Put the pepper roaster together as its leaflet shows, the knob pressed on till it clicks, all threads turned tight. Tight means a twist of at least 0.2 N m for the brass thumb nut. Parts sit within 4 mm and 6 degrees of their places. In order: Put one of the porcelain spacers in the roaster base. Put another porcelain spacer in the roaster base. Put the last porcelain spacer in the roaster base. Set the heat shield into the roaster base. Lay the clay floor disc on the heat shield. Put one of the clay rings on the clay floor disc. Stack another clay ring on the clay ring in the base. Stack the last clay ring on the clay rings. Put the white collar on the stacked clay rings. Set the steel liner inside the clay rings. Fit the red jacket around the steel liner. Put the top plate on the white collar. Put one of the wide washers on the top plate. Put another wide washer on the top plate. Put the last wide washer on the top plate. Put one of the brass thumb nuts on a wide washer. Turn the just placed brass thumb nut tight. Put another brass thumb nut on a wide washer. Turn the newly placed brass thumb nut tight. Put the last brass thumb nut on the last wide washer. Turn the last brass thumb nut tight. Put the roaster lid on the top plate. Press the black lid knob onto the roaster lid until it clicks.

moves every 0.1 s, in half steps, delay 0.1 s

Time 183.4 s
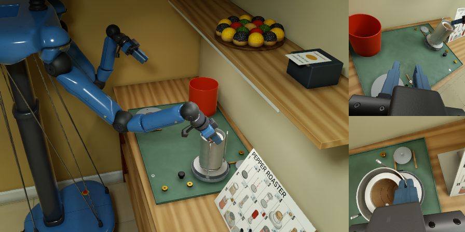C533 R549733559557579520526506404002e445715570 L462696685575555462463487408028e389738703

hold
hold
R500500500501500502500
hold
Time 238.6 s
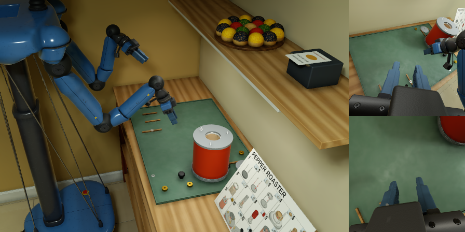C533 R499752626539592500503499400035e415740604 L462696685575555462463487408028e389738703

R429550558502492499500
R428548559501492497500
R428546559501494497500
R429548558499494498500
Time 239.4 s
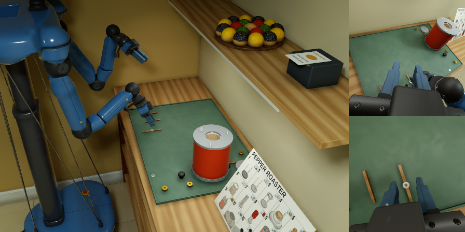C533 R471771649542591505512500401035e389748601 L462696686575555462463487408028e389738703

hold
hold
R506512499500498500500
R512526501
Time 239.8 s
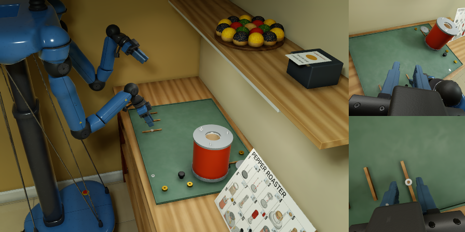C533 R470773650542591505512500401035e387748600 L462696685575555462463487408028e389738703

R513534501
R511536500
R506532499
R503524501
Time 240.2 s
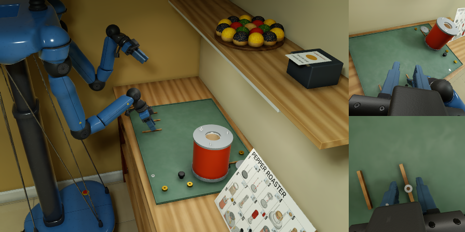C533 R472780650541591505513500401035e387748600 L462696685575555462463487408028e389738703

R500514500
hold
hold
R500498500502500499474
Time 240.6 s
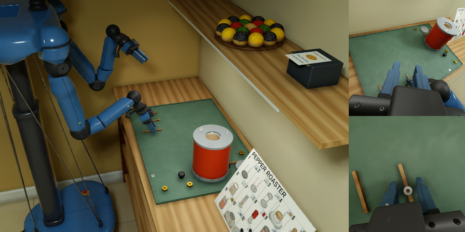C533 R473783650542591505513500401035e387748600 L462696685575555462463487408028e389738703

hold
hold
hold
hold
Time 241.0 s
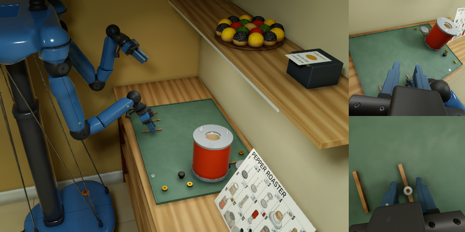C533 R473783650542591506513501401030e387748599 L462696685575555462463487408028e389738703

hold
hold
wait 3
R502480499
R506460495
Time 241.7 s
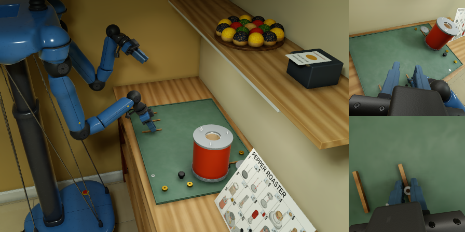C533 R473783650542591506513500401016e387748599 L462696685575555462463487408028e389738703

R523448483
R543444470498502501500
R560442458498504501500
R569444449
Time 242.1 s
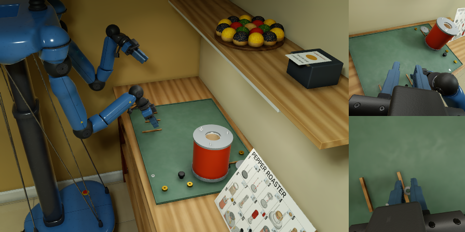C533 R478772647542591506513500401016e391747602 L462696686575554462463487408028e389738703

R572446446500504500500
R572446446
R574446445499504498500
R574448445
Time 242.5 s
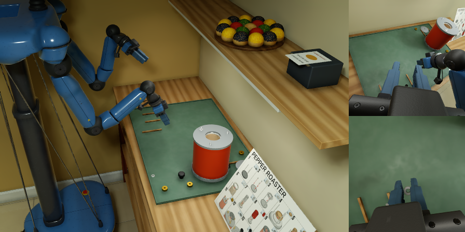C533 R494760635541591505510500401016e404744604 L462696685575555462463487408028e389738703

R572448446498504501500
R574448445
R574448445500504500500
R574448445
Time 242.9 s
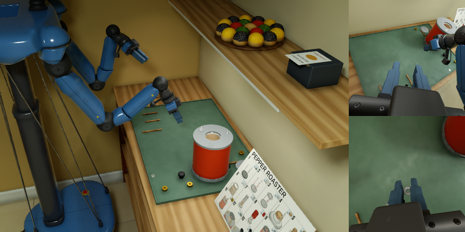C533 R510749623541591503508500400016e420737604 L462696686575554462463487408028e389738703

R572448446499504498500
R571448444
R571448444500504500500
R573450443500504500500
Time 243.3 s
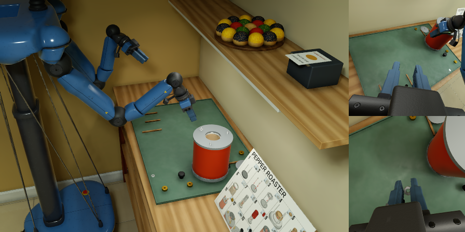C533 R526737611542591502505500400016e436727600 L462696685575555462463487408028e389738703

R574456441
R575462438499502498500
R574470434499504498500
R574478430
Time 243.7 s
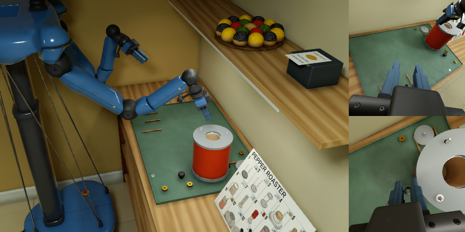C533 R543728597541591501503500400016e449714595 L462696686575555462463487408028e389738703

R570490427502504499500
R565500429
R551510442499502498500
R534514459
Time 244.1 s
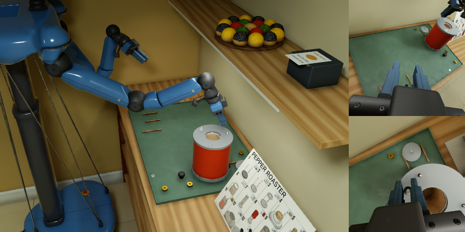C533 R559725581541591500500500400016e459697586 L462696685575554462463487408028e389738703

R515512480
R505504496
hold
R498498501
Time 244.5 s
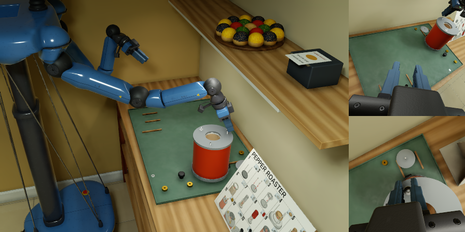C533 R563728576541591500500500400016e461692584 L462696685575555462463487408028e389738703

hold
hold
R498504501
R496510502503502501500
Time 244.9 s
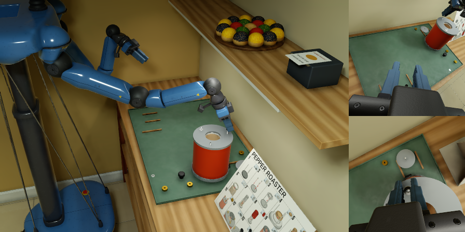C533 R563727576542591500500500400016e461692584 L462696685575555462463487408028e389738703

R496510502
R497508499
R499508498
R499510498
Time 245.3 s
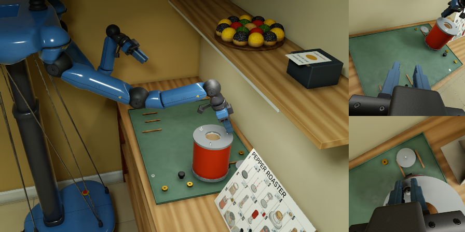C533 R563729576541591500499501400016e461693584 L462696685575555462463487408028e389738703

R498510501
R498510501
R500508500
R500504500
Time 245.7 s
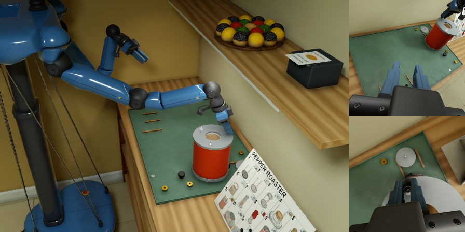C533 R563732576541591500499501400016e461694584 L462696685575555462463487408028e389738703

hold
hold
R500498500500500500510
hold
hold
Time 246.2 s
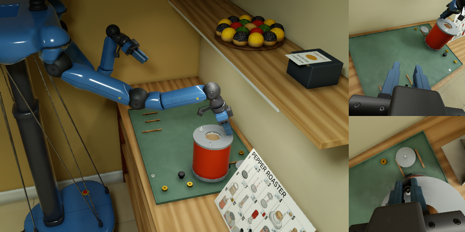C533 R563732576541591500499501400016e461694584 L462696685575555462463487408028e389738703

hold
hold
hold
R497496499
R493480499
